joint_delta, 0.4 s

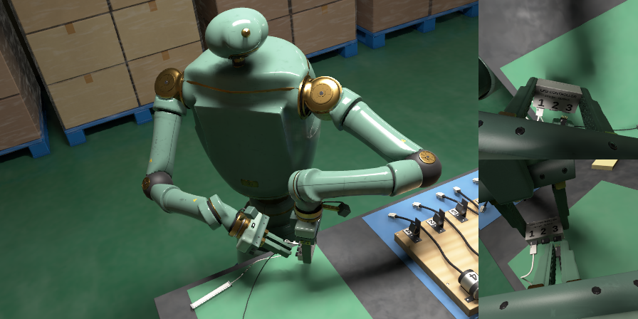R joints 57 1 -66 88 -125 62 -49, 415 215 84, -9 85 -53, 99 12 1, 9. L joints 57 63 -52 130 -147 119 114, 390 271 78, 3 -4 -100, 100 10 3, 59. Torso joints 269. Camera 1209 585 1011, -71 -41 -58, -40 91 -15

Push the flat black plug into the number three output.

R491500503496508489489491 L500500500500500500500490
